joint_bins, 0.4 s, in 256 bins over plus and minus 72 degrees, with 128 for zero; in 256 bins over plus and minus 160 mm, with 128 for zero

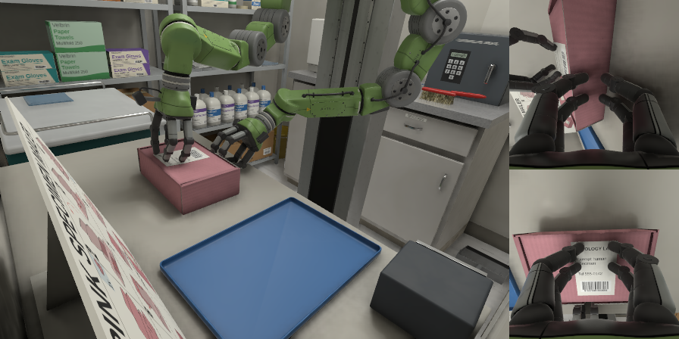R joints -24 20 38 46 137 116 -105, 604 20 970, 18 0 -98, 0 -100 0, 34, tips 18 -21 147, 18 29 149, -18 30 148, -18 -30 148. L joints -42 -46 52 77 110 53 -124, 472 41 922, 88 0 -47, -47 0 -88, 16, tips 19 16 145, 18 -16 145, -18 -16 145, -18 16 145. Torso joints 808. Base. Camera 883 654 1279, -58 -67 -46, -77 63 5

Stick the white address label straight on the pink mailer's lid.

125 112 137 139 123 134 127 56 128 128 128 128 125 127 128 123 128 128 133 127 129 128 128 128 128 127 128 51 128 128 128 128 127 128 128 127 128 128 128 128 128 128 128 128
